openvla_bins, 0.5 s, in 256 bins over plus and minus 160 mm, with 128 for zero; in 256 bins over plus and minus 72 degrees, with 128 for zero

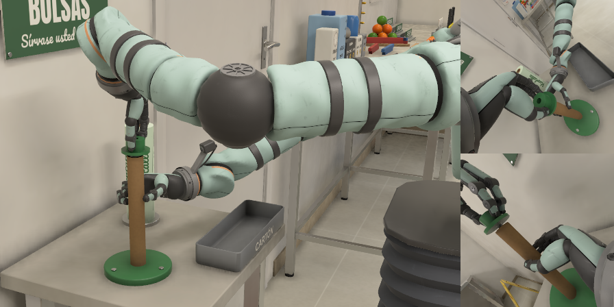R -162 74 1055, -20 28 -94, -98 -8 19, 22, tips 13 20 105, 18 54 105, 3 55 105. L -157 -21 1021, -3 96 28, -10 28 -96, 25, tips 11 -20 104, 18 -57 105, 3 -57 105. Base. Camera 519, 2 -96 -29

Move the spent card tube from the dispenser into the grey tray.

128 128 128 128 128 128 23 128 128 128 128 128 128 128 128 128 128 127 130 130 35 99 30 128 127 128 127 131 127 128 129 128 128 128 128
